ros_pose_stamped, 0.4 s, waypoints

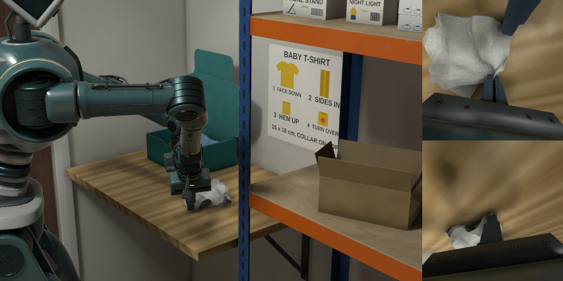R 435 30 16, 10 40 -91, -99 13 -6, 0. L 449 131 15, 5 -10 -99, -99 9 -6, 3. Base. Camera 53 -1578 754, 25 92 -31, 96 -27 -1
right_pose: {position: {x: 0.4352, y: 0.0296, z: 0.0163}, orientation: {x: -0.650, y: 0.730, z: 0.118, w: 0.175}}
right_gripper: {position: 0.0000}
left_pose: {position: {x: 0.4486, y: 0.1308, z: 0.0150}, orientation: {x: 0.673, y: -0.737, z: 0.053, w: 0.013}}
left_gripper: {position: 0.0027}
base: {forward: 0.0000, left: 0.0000, turn_left: 0.000}

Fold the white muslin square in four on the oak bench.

right_pose: {position: {x: 0.4365, y: 0.0307, z: 0.0224}, orientation: {x: -0.661, y: 0.723, z: 0.117, w: 0.164}}
right_gripper: {position: 0.0001}
left_pose: {position: {x: 0.4488, y: 0.1324, z: 0.0139}, orientation: {x: 0.673, y: -0.736, z: 0.069, w: 0.035}}
left_gripper: {position: 0.0020}
base: {forward: -0.0001, left: -0.0001, turn_left: 0.000}
